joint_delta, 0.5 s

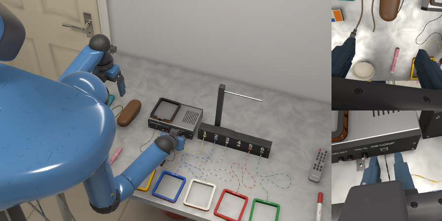R joints 26 -4 91 19 -41 -25, 545 -386 29, 75 -13 -65, -17 -99 0, 25. L joints -33 43 75 3 -113 -163, 571 -111 238, 4 -8 -100, -29 -96 6, 94. Torso joints 800. Base. Camera -630 -566 1451, 67 13 -73, 19 -98 0

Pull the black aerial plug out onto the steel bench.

R495515480496506505500 L500500499500500500500 B500500500
